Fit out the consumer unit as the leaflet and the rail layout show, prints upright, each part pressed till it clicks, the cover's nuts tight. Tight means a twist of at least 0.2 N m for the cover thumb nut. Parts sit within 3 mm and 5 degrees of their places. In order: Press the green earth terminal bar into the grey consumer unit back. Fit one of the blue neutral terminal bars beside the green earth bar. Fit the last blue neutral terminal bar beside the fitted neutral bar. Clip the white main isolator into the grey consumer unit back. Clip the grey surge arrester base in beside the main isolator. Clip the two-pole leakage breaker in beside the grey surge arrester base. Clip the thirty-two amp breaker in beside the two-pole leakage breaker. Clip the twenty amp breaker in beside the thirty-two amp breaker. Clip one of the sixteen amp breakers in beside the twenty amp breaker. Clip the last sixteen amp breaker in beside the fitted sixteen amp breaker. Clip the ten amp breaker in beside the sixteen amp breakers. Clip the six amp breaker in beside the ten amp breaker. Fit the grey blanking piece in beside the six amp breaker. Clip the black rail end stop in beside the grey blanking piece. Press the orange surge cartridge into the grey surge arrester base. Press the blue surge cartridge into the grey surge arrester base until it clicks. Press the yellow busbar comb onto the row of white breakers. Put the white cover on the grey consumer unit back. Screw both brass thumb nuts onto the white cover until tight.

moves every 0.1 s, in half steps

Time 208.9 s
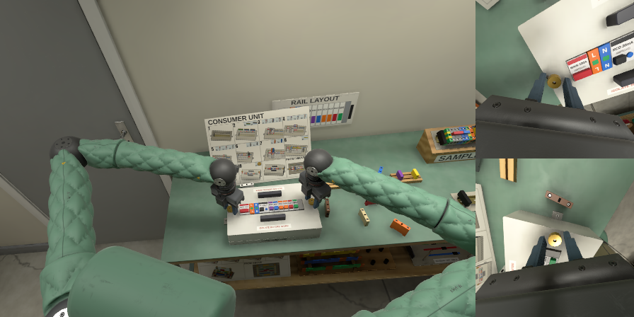C547 R546729398500600500558500419035e641675316 L472729395500600500586500450034e347657408

R498496498500392500500 L498496498500392500500
R498498498500392500500e497500508 L498498498500392500500e504502502
R498496500500390500500 L498498500500390500500
R498496500500390500500 L498498498500390500500
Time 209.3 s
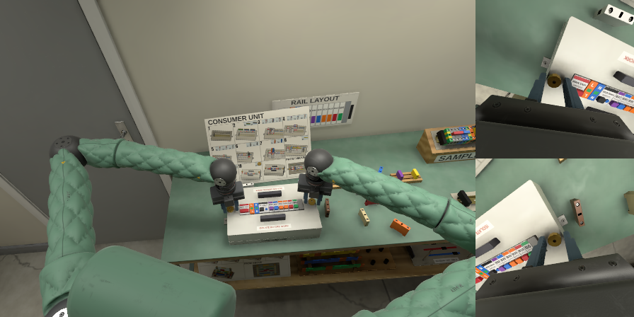C547 R546729398500600500599500486035e642674316 L472729395500600500596500527034e348656408

R496498498500392500500 L498498498500392500500e502502502
R496498498500412500465 L498498498500412500466
R498496498500454500500 L498496498500454500500
hold
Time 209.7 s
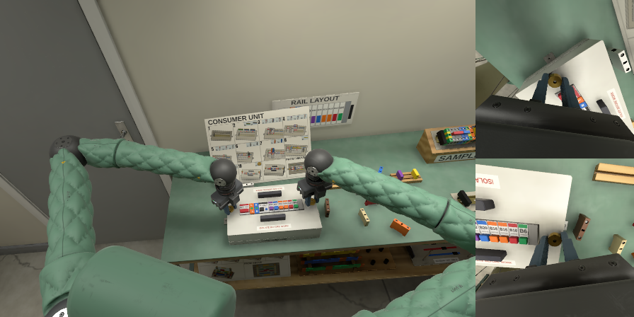C547 R546729398500600500594500535026e642675316 L472729395500600500571500570025e348656408

hold
hold
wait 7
R498496500500544498500e497496510 L498496500500544500500
R498496500500590498500 L498496500500590500500e502506502
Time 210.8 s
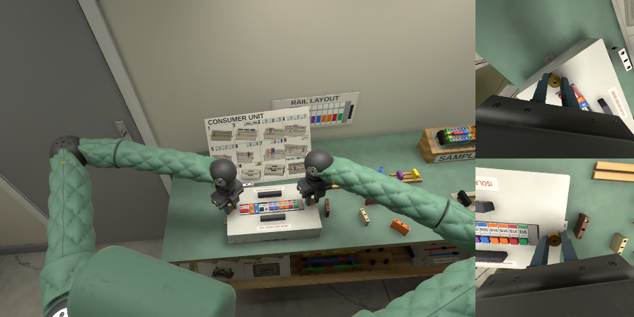C547 R546729398500600500594500533024e641674316 L472729395500600500573500568024e348656408

R498496500500608500500 L498496500500608500500
R498496498500608500500 L498496500500610500500e502506502
R498496498500608498500 L500496500500610500500
R498496498500608500500 L500496500500608500500e504504502
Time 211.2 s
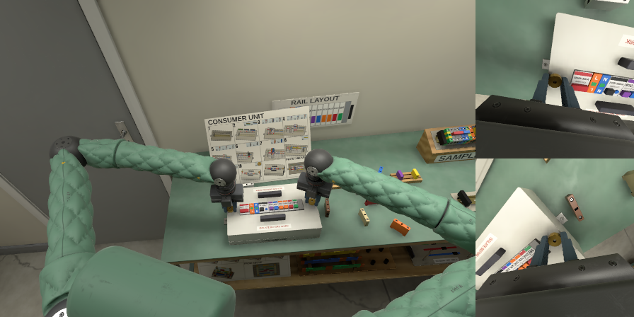C547 R546729398500600500585500448024e642675316 L471729395500600500599500487024e348656408

R498496500500610500500 L500496500500610498500
R498496500500608498500 L500496500500608498500
R498496500500610500500e495500512 L502496500500612498500e502506502
R498496500500608500500 L502496498500608498500
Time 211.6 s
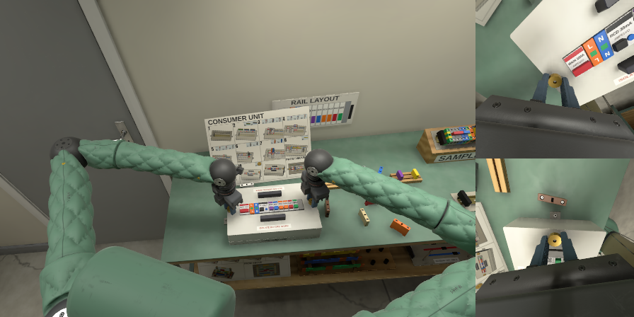C547 R546729398500600500522500402024e642675316 L471729395499600500560500420024e348657408

R498496500500612500500 L502496498500612498500
R498496500500610500500 L502496498500610498500e506506501
R498496500500608500500e495506510 L502496498500610498500
R498496500500608500500 L502496496498608498500
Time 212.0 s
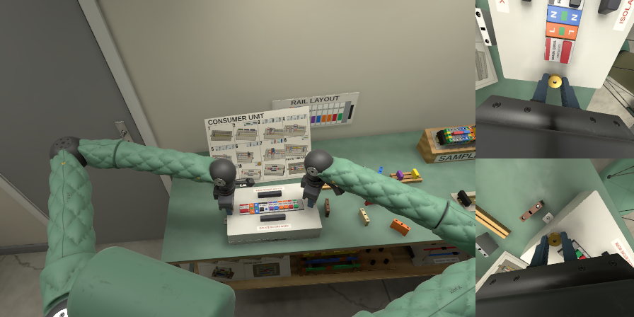C547 R546729398500600500453500412024e642676315 L471729395499600500494500400024e347656408

R498496500500610500500e493500513 L502496496498612500500
R498496500500610500500 L502496496498612500500
R498496500500610500500 L502496496498610500500e504508502
R498496500500610500500 L503496494498610498500
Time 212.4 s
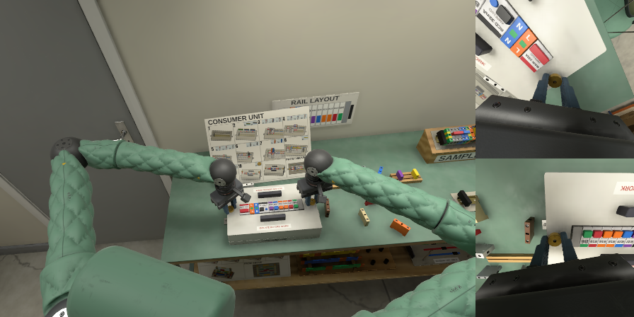C547 R546729398500600500402500483024e642676316 L471729396499600501418500443024e348657408

R498496500500610500500e497504508 L503496494498612500500
R498496500500610500500 L501496494498610500500
R498496500500608500500 L501496494498608500500
R498496500500608500500e493506511 L501496494498610500500e504504500
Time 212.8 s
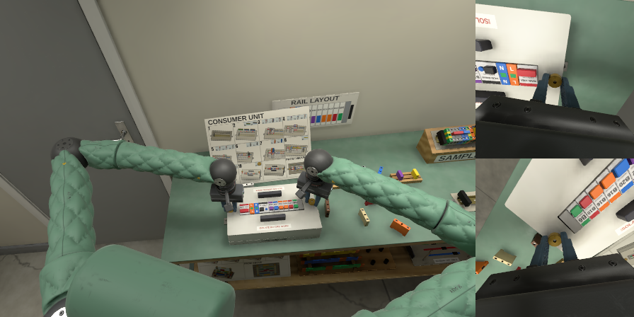C547 R546729398500600500419500559024e641677316 L471729396500600501402500520024e347658408

R498496500500610500500 L501496494498612500500
R498496500500608500500 L499496494498608500500
R498496500500608500500e497504508 L499496494500610500500e500508502
R498496500500608500500 L498496496500610500500
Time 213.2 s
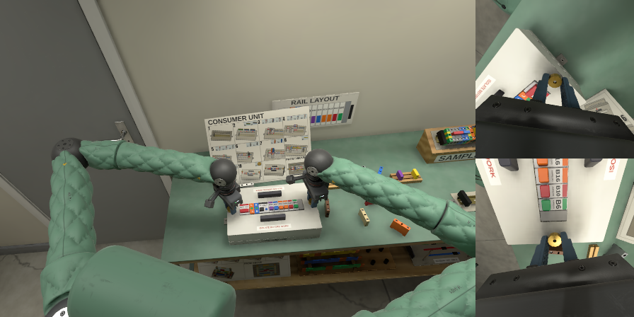C547 R546729398500600500487500599024e641678316 L472730395500600500447500585024e347658408

R498496500500608498510 L498496496500608500510
R498496500500580498500 L498496496500580500500e502506502
R498496500500532500500 L498496496500534500500
hold
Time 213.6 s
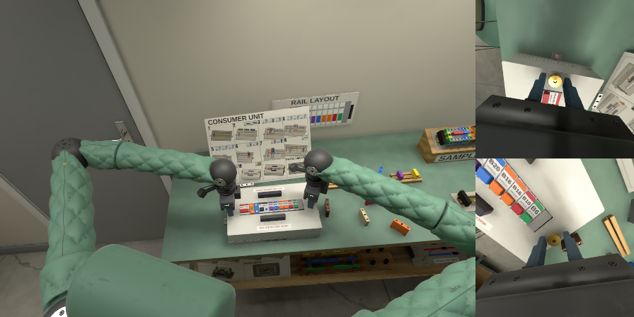C547 R546729398500600500541500591034e641678316 L472729395500600500500500600034e347658408

L496498498500498500500
R498496498500468500500 L496496500500466500500
R496496498500424500500 L498498500500424500500e502502502
R496498498500398500500 L498498498500400500500
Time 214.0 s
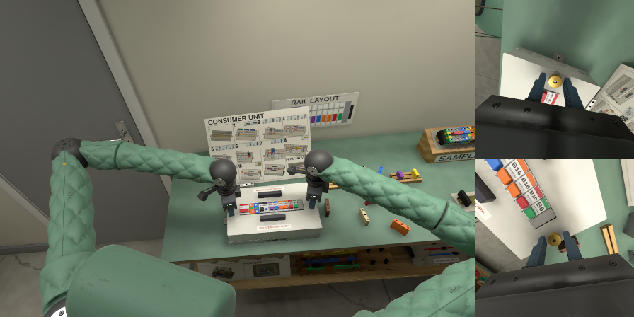C547 R546729398500600500515500599034e641678316 L472729395500600500473500596034e347658408

R498496498500394500500e495498510 L498496498500394500500e506500501
R498496498500392500500 L498498498500392500500
R498496498502390500500 L498498498500390500500
R498496500502392500500e495500508 L498496498500392498500e504502500
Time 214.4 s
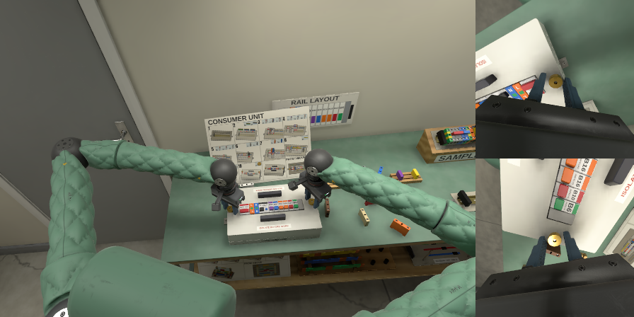C547 R546729398500600500439500580034e641677316 L472729395499600500412499548034e348658408

R498498498500392500500 L498498498500392498500
R498496498500392500500 L496496500500392500500
R498496498500392500500e497500508 L496498500500390500500e502506502
R498496500500390500500 L498498498500390500500
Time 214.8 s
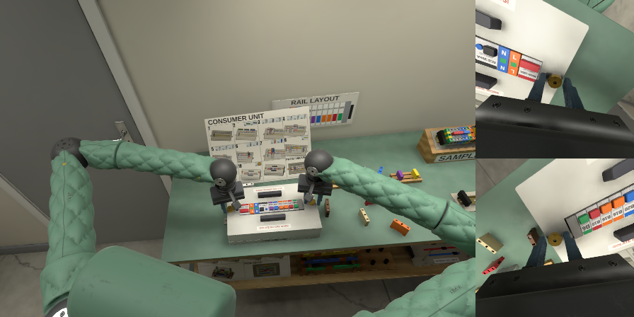C547 R546729398500600500401500512034e641677316 L471729395500600500405500470034e347658408

R496498500500392500500 L498498498500392500500e502502502
R496498498500392500500 L498498498500392500500
R498496498502392500500e498498504 L498496498500392500500e506498501
R498496498502390500500 L498498498500390500500
